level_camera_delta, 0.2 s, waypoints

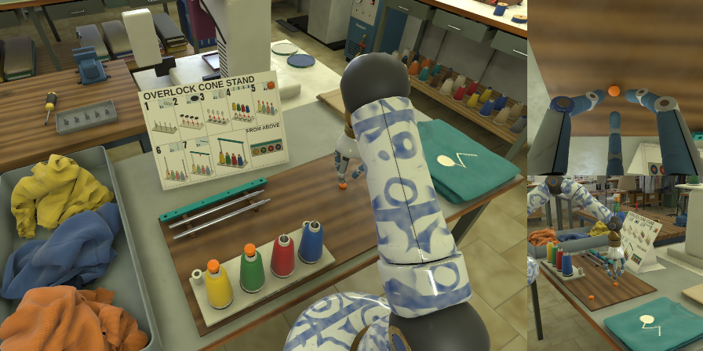R 237 659 680, 0 100 -1, -100 0 4, 34, tips 0 -25 147, 22 13 147, -22 12 146. Base. Camera 732, -1 70 72, 100 1 0

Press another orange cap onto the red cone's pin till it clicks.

R501501502501500500501t500501500i500500500m500500500 B500500500
